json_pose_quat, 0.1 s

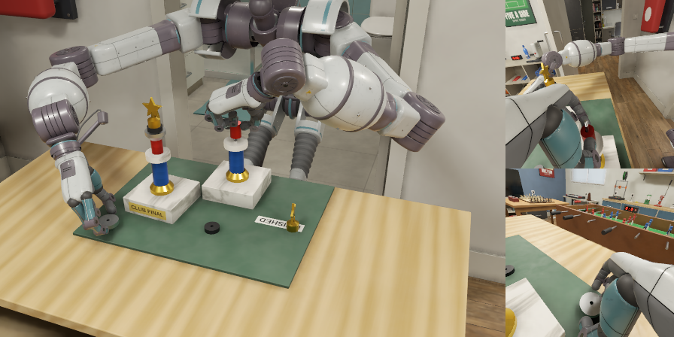R 937 -76 865, -16 38 -91, 92 39 0, 35, tips 23 20 139, 23 96 141, 9 55 93. L 700 131 1015, -40 -11 -91, -25 97 0, 10, tips 25 -36 133, 27 -76 136, 9 -56 78. Camera 1710 580 1558, -80 -32 -51, -36 93 -1
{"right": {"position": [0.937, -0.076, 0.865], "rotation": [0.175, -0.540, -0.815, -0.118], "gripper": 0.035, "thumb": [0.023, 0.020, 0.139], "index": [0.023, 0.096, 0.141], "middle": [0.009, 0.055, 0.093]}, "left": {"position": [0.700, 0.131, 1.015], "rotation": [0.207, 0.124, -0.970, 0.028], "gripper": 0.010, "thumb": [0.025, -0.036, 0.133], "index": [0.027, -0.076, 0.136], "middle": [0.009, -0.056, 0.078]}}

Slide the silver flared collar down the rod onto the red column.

{"right": {"position": [0.937, -0.077, 0.860], "rotation": [0.173, -0.540, -0.815, -0.119], "gripper": 0.028, "thumb": [0.024, 0.026, 0.133], "index": [0.025, 0.090, 0.135]}, "left": {"position": [0.700, 0.132, 1.004], "gripper": 0.007, "thumb": [0.024, -0.036, 0.133], "index": [0.027, -0.075, 0.135]}}
